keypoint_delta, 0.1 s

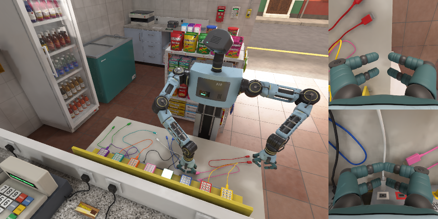R 145 993 654, 0 100 1, 94 0 -35, 0, tips 19 -4 107, 19 6 108, -19 11 107, -19 -10 107. L 596 918 638, -1 100 0, 92 0 -40, 16, tips 19 16 109, 19 -16 109, -19 -16 109, -19 16 109. Base. Camera 1013, 0 61 80, 100 0 0

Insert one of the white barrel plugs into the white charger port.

R492500483497499503505499500t500515486i500479476m500479479r500521479 L500500500504500498496500501t500500500i500500500m500500500r500501500 B500500500
